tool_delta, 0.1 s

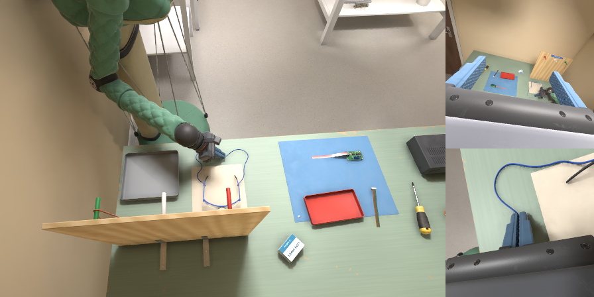R 3 981 508, 62 79 1, 1 0 -100, 2. L 378 121 1100, 6 21 -98, -100 -4 -7, 110. Camera 996, 1 88 48, 100 -1 0

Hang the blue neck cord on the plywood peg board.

R503500497500500500503 L500500500
